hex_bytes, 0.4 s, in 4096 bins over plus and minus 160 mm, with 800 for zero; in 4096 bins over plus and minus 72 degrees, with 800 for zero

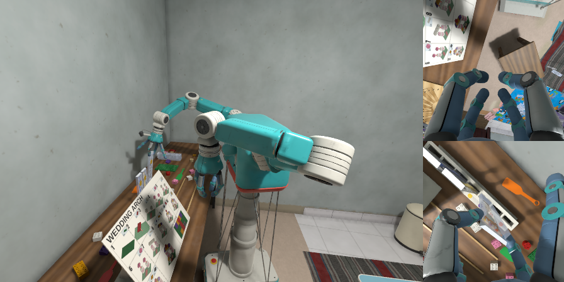R -334 459 1046, -26 94 -19, 12 23 96, 41, tips 0 -27 123, 85 0 117, 0 28 123, -87 0 116. L 0 350 523, 0 100 0, 52 0 85, 23, tips 0 18 123, 18 0 123, 0 -18 123, -18 0 123. Base. Camera 710, 1 33 94, 100 -3 0

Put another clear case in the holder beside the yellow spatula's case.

7E98498B38067FF802C95800800800800800800800800800800800800800800800800800800D13800800800800800800800800800800800800800800800
